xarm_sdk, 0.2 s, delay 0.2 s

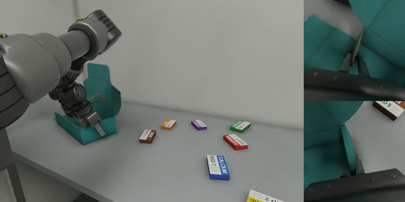R 530 -62 29, 39 -18 -90, -41 -91 0, 9. L 633 131 19, 52 -2 -85, -4 -100 0, 21. Base. Camera -77 -608 403, 86 42 -29, 43 -90 -4
right.set_servo_cartesian([530.2, -62.4, 28.9, 180.0, -25.4, -24.3])
right.set_gripper_position(70)
left.set_servo_cartesian([632.6, 130.6, 18.6, -179.8, -31.4, -2.3])
left.set_gripper_position(162)
base.move(0.0, 0.0, 0.0)

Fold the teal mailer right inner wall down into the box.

right.set_servo_cartesian([533.5, -63.1, 22.5, 179.9, -27.5, -24.9])
right.set_gripper_position(0)
left.set_servo_cartesian([626.9, 130.4, 27.3, -179.9, -31.1, -2.5])
left.set_gripper_position(268)
base.move(0.1, 0.0, 0.0)
